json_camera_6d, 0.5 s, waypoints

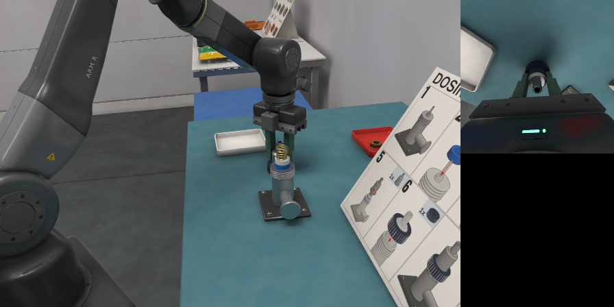R 113 5 910, 7 89 45, 74 26 -62, 36. Camera 461, -7 -89 -45
{"arm": {"position": [0.113, 0.005, 0.910], "rotation": [0.668, -0.376, 0.642, 0.741, 0.256, -0.621], "gripper": 0.036}}

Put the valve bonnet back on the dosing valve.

{"arm": {"position": [0.104, -0.069, 0.841], "rotation": [0.668, -0.377, 0.641, 0.741, 0.257, -0.621], "gripper": 0.000}}
